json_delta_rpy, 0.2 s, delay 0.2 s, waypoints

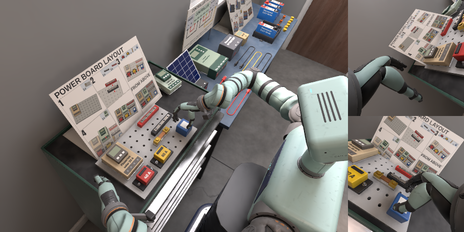R 446 -64 82, 1 31 -95, 100 -1 1, 45, tips 13 7 104, 17 69 105, 4 61 106. L 470 329 137, 42 -8 -91, -82 41 -41, 77, tips 13 6 105, 18 -84 106, 3 -84 106. Base. Camera 221 463 830, 28 -56 -78, -83 -55 10

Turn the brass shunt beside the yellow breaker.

{"right": {"position": {"x": 25.0, "y": 45.8, "z": 0.3}, "rotation": {"roll": -10.8, "pitch": -5.8, "yaw": -0.4}, "grip": 0.35, "thumb": {"thumb_x": 0.0, "thumb_y": 13.3, "thumb_z": 0.1}, "index": {"index_x": 1.1, "index_y": -7.8, "index_z": 0.0}, "middle": {"middle_x": 0.0, "middle_y": -4.1, "middle_z": 0.1}}, "left": {"position": {"x": 0.0, "y": 1.0, "z": -0.2}, "rotation": {"roll": -0.1, "pitch": 0.0, "yaw": 0.0}, "thumb": {"thumb_x": 0.0, "thumb_y": 0.1, "thumb_z": 0.2}, "middle": {"middle_x": 0.0, "middle_y": -0.2, "middle_z": 0.0}}, "base": {"forward": 0.1, "left": 0.5, "turn_left": 0.0}}
